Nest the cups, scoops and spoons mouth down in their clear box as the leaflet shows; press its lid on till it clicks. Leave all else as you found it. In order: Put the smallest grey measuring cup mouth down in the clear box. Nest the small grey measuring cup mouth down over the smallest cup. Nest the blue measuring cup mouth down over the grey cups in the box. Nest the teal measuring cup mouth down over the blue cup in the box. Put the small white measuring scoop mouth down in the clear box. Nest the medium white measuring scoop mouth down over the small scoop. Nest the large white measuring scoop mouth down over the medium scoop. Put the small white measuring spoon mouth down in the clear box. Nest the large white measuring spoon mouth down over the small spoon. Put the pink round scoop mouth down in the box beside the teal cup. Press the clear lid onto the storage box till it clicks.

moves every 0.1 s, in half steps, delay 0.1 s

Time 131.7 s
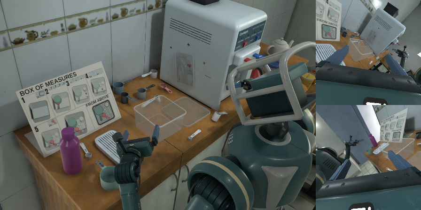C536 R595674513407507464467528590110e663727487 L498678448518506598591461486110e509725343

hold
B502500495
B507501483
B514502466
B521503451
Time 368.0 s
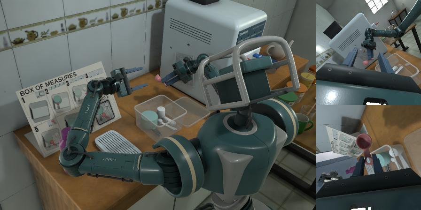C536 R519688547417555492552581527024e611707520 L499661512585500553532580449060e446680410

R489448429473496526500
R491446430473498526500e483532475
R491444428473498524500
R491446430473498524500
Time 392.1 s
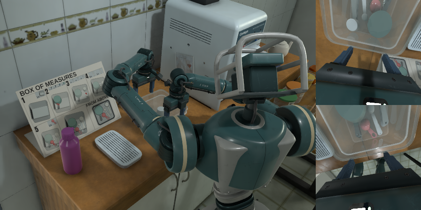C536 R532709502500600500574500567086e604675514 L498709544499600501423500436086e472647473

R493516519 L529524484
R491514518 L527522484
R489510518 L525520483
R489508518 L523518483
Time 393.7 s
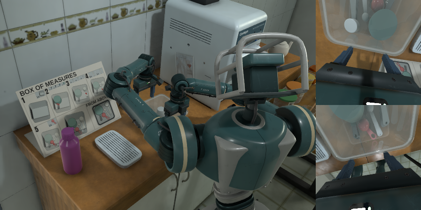C536 R533715503500600502574499567086e605678514 L499715545499600500423500436086e472650475

R507484496e517460513 L503494505
R512454486e516444510 L497468505
R515430475e510426509 L493436502
R519420457e510414502 L495420488
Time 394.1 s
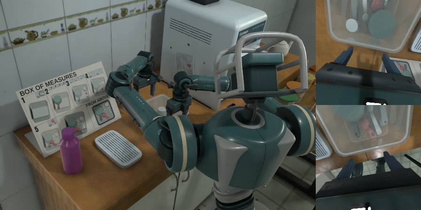C536 R535708500498600502574500567086e608670516 L499710546502600497423500437086e473649476

R522422446e509424498 L496420474
R522420437e504420491 L496414468
R522424435e507424489 L498416467
R519442449500500500500e501446488 L499436471
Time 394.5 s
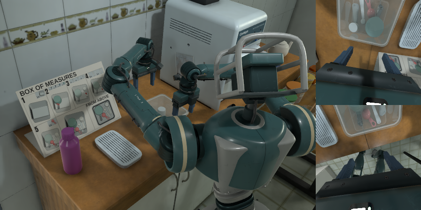C536 R540690487498600503574500567086e610647515 L498690539502600497423500437086e471639469

R512462468 L499458481
R506482485 L498480491
hold
R500500500
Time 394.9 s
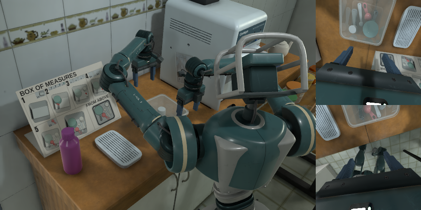C536 R542684482498600503574500567086e610644513 L497684537502600497423499437086e470637467

hold
hold
hold
hold
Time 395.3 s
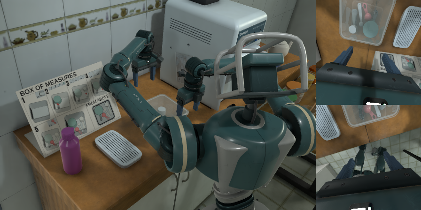C536 R542684482498600503574500567086e610644513 L497684537502600497423499437086e470637468

hold
hold
hold
hold
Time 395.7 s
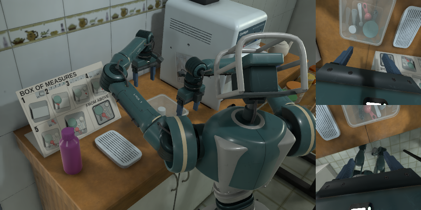C536 R542685482498600503574500567086e610644513 L497684537502600497423499437086e470637468

done
